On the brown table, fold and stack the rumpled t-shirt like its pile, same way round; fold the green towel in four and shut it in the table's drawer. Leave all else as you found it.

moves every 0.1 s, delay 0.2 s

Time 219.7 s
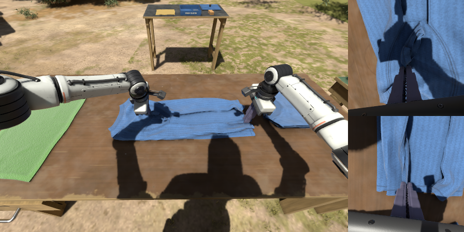C549 R586636360500600509499491600002e600573280 L469635372499593537501537407003e419547297 E500549

R500501509501500500500 L501502500
R500502517 L501504501501499499500
R499502513501499500500 L500504501
R500500505
hold
hold
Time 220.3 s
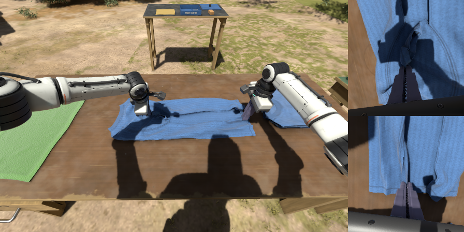C549 R586637365500599510498490599002e597571283 L469636372500593538502538407003e419548297 E500549

hold
R500500500500500500522 L500500501500500500521
hold
hold
hold
hold
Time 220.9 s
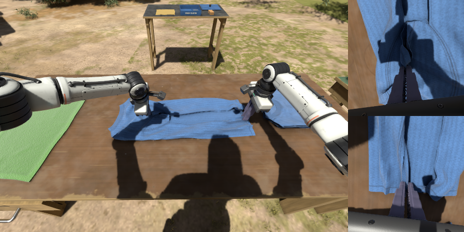C549 R586637364500599510498490599024e597572283 L469636372500593538502538407004e419548297 E500549

hold
hold
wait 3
R499500506501501501500 L500500510501500500500
R499500514503501501500 L500499521503500500500
R499500523506500500500 L500500533505501501500e521503504
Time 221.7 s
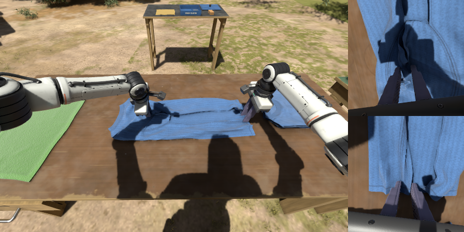C549 R586637366500599511499489599024e597571284 L469636374500592538502538408024e420548298 E500549

R499497527507500500500 L499497540507501501500
R500484521505500500500 L498482528506500500500
R500469512504500500500 L498467511
R500461505 L497457503502500500500
R501460501501501500500 L497457500501499500500
